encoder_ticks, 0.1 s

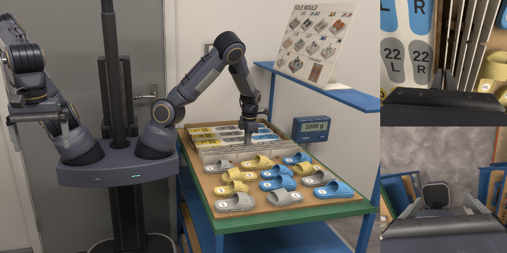R joints -11 12 9 94 -21 82 25, 412 -170 306, 0 0 -100, 0 -100 0, 110. L joints 55 24 -58 110 40 43 -43, -10 569 57, -1 0 -100, 100 2 -1, 10. Torso joints 527. Base. Camera 1205 80 642, -92 17 -36, 18 98 0
1918,2188,2153,3115,1811,2981,2333,110,2677,2324,1389,3298,2500,2537,1561,10,527,0,0,2048

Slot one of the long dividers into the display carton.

1918,2188,2153,3115,1811,2981,2333,110,2701,2343,1414,3302,2527,2521,1540,10,527,0,0,2048
